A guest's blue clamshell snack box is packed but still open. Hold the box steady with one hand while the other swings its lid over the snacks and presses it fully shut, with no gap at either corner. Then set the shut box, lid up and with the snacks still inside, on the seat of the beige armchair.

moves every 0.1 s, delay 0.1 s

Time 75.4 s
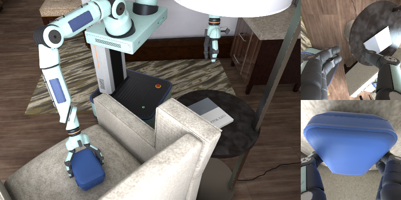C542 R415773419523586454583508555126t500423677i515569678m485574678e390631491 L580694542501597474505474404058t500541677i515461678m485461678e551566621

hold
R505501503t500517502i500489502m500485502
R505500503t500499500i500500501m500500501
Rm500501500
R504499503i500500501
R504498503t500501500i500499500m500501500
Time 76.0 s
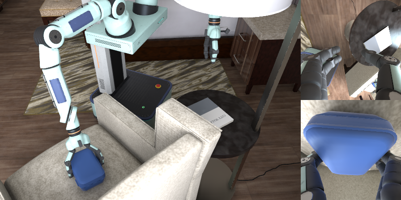C542 R415773419523586454583508555132t500420677i515572678m485576678e391631491 L580694542501597474505474404058t500541677i515461678m485461678e551566621

Rt500500501i500499500
R505497503t500496500i500503500m500504500
R505495503t500493500i500511500m500507500
R503491505t500491499i500517499m500509500
R502487508t500495501i500514499m500509500
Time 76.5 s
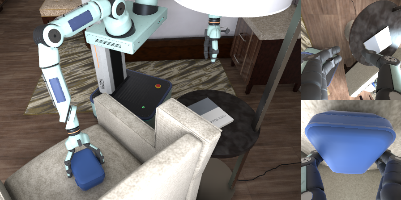C542 R415772419523586453583508555141t500416677i515577678m485581678e390630491 L580694542501597474505474404058t500541677i515461678m485461678e551566621

R499477512t500495500m500506500
R498466515
R496456519i500500501
R495453521
R496455520500499500500
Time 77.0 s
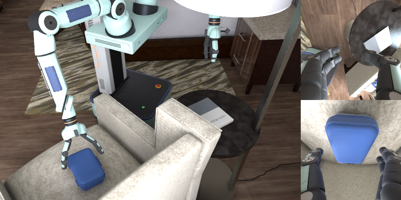C542 R412757425522586453583508555152t500408676i515591677m485591678e389614494 L580694542501597474505474404058t500541677i515461678m485461678e551566621

R497461518
R499473513
R501484509
R503494506
hold
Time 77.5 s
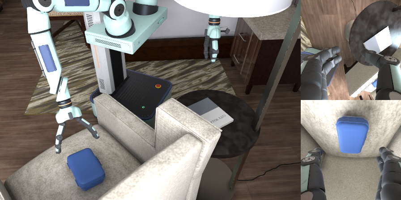C542 R409739432522586453583508555152t500408676i515591678m485591678e386596502 L580694542501597474505474404058t500541677i515461678m485461678e551566621

hold
hold
hold
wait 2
R504501502
hold
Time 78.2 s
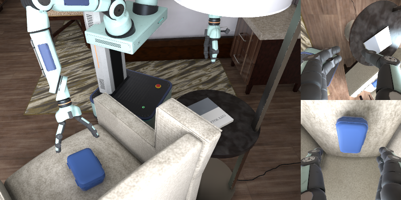C542 R409739432523586454583508555152t500408676i515591678m485591678e386596503 L580694542501597474505474404058t500541677i515461678m485461678e551566621

hold
hold
hold
hold
hold
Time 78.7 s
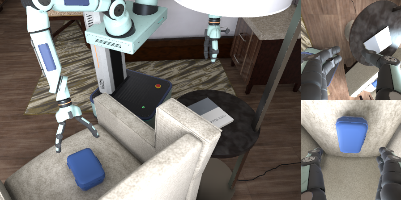C542 R409739432523586454583508555152t500408676i515591678m485591678e386596503 L580694542501597474505474404058t500541677i515461678m485461678e551566621

hold
hold
hold
hold
hold
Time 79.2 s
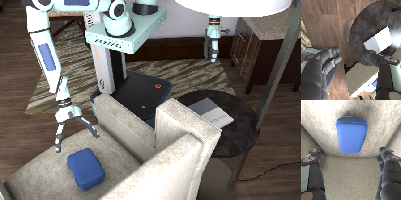C542 R409739432523586454583508555152t500408676i515591678m485591678e386596503 L580694542501597474505474404058t500541677i515461678m485461678e551566621

done
